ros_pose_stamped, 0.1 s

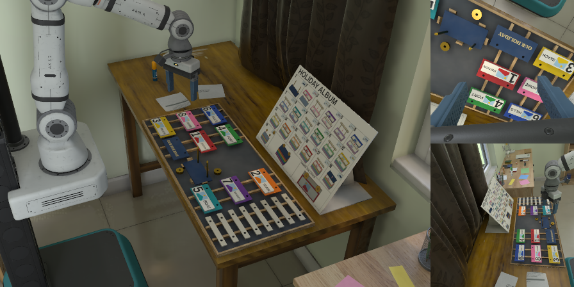R 444 -60 250, 0 -1 -100, -49 87 0, 83. Camera -32 -1389 1112, 32 73 -60, 92 -40 1
pose: {position: {x: 0.4442, y: -0.0596, z: 0.2502}, orientation: {x: 0.255, y: -0.967, z: 0.002, w: 0.003}}
gripper: {position: 0.0833}

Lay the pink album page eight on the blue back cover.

pose: {position: {x: 0.4618, y: -0.0270, z: 0.2140}, orientation: {x: 0.391, y: -0.920, z: -0.001, w: 0.000}}
gripper: {position: 0.0673}
